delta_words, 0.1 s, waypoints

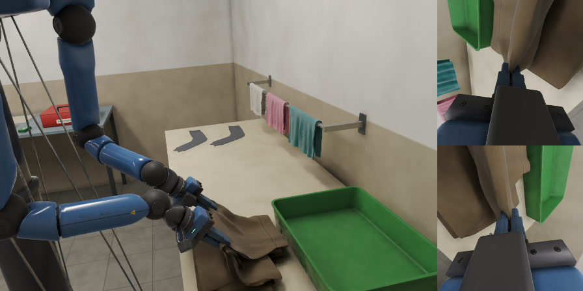R -28 564 721, 72 68 15, 67 -73 14, 9. L -64 563 898, 72 68 14, -67 73 -14, 9. Base. Camera 702, -3 36 93, 100 7 0

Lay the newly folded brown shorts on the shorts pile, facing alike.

R left 21 down 24 near 5 tipright 2 close 3 L left 21 down 23 near 4 tipright 2 close 4 B500500500
